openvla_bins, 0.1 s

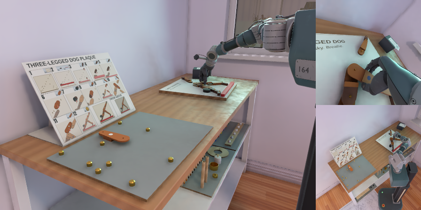R 298 -152 1539, -1 95 30, -15 -30 94, 33, tips 15 22 125, 24 70 126, 6 69 125, -10 43 56, -22 42 51. Base. Camera 368, 0 -95 -31

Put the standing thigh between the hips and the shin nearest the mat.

128 131 129 128 128 128 48 128 128 128 128 128 128 128 128 128 128 128 128 128 128 128 128 128 128
